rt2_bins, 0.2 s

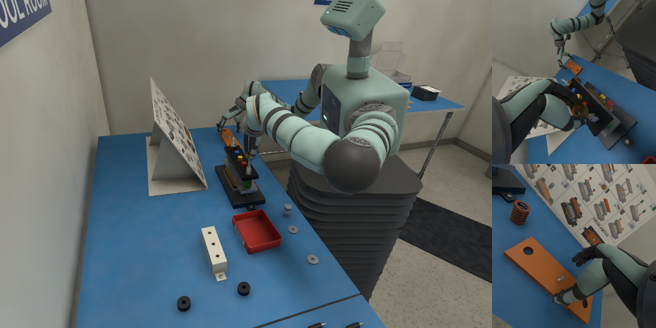R 432 -281 47, 0 0 -100, 96 29 0, 66, tips 13 -1 105, 17 79 106, 3 78 106. L 377 130 177, -1 0 -100, -20 98 0, 20, tips 12 -23 104, 20 -56 106, 6 -55 105. Base. Camera 464 888 619, -8 -84 -53, -100 5 7

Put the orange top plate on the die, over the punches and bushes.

0 128 128 128 128 128 128 46 128 128 128 128 128 128 128 128 128 128 129 126 127 128 128 242 129 118 123 127 134 125 127 133 125 128 128 128
